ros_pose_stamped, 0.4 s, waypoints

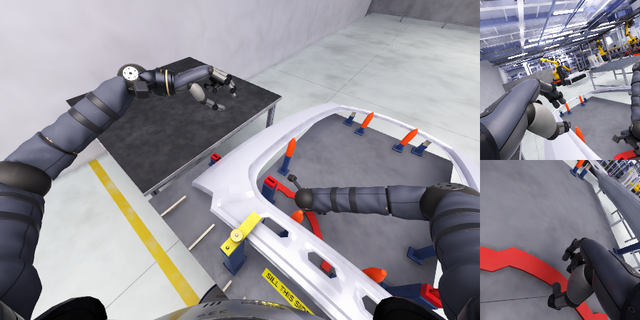R 453 -308 39, 0 0 -100, 38 -93 0, 29, tips 16 16 107, 16 77 108, 7 44 74, -10 40 66, -21 39 59. L 558 38 498, -4 -72 -69, -38 65 -66, 30, tips 15 -24 124, 24 -69 125, 6 -70 125, -10 -40 66, -21 -39 60. Base. Head 0 50. Camera 127 0 759, 64 0 -77, 0 -100 0
right_pose: {position: {x: 0.4532, y: -0.3082, z: 0.0387}, orientation: {x: 0.981, y: 0.193, z: 0.001, w: 0.000}}
right_gripper: {position: 0.0290}
right_thumb: {thumb_x: 0.0159, thumb_y: 0.0163, thumb_z: 0.1071}
right_index: {index_x: 0.0163, index_y: 0.0769, index_z: 0.1076}
right_middle: {middle_x: 0.0067, middle_y: 0.0439, middle_z: 0.0736}
right_ring: {ring_x: -0.0096, ring_y: 0.0400, ring_z: 0.0657}
right_little: {little_x: -0.0212, little_y: 0.0387, little_z: 0.0593}
left_pose: {position: {x: 0.5577, y: 0.0381, z: 0.4981}, orientation: {x: 0.171, y: -0.904, z: 0.380, w: 0.092}}
left_gripper: {position: 0.0301}
left_thumb: {thumb_x: 0.0151, thumb_y: -0.0243, thumb_z: 0.1243}
left_index: {index_x: 0.0238, index_y: -0.0691, index_z: 0.1249}
left_middle: {middle_x: 0.0062, middle_y: -0.0696, middle_z: 0.1252}
left_ring: {ring_x: -0.0099, ring_y: -0.0402, ring_z: 0.0662}
left_little: {little_x: -0.0214, little_y: -0.0391, little_z: 0.0598}
base: {forward: 0.0000, left: 0.0000, turn_left: 0.000}
head: {pan: 0.001, tilt: 0.874}

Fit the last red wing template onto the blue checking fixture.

right_pose: {position: {x: 0.4542, y: -0.3084, z: -0.0061}, orientation: {x: 0.981, y: 0.194, z: 0.001, w: 0.000}}
right_gripper: {position: 0.0291}
right_thumb: {thumb_x: 0.0161, thumb_y: 0.0168, thumb_z: 0.1068}
right_index: {index_x: 0.0163, index_y: 0.0770, index_z: 0.1075}
right_middle: {middle_x: 0.0067, middle_y: 0.0439, middle_z: 0.0737}
right_ring: {ring_x: -0.0097, ring_y: 0.0400, ring_z: 0.0653}
right_little: {little_x: -0.0210, little_y: 0.0387, little_z: 0.0594}
left_pose: {position: {x: 0.5579, y: 0.0380, z: 0.4980}, orientation: {x: 0.171, y: -0.904, z: 0.380, w: 0.092}}
left_gripper: {position: 0.0302}
left_thumb: {thumb_x: 0.0153, thumb_y: -0.0244, thumb_z: 0.1243}
left_index: {index_x: 0.0238, index_y: -0.0693, index_z: 0.1250}
left_middle: {middle_x: 0.0061, middle_y: -0.0690, middle_z: 0.1252}
left_ring: {ring_x: -0.0099, ring_y: -0.0402, ring_z: 0.0666}
left_little: {little_x: -0.0213, little_y: -0.0391, little_z: 0.0592}
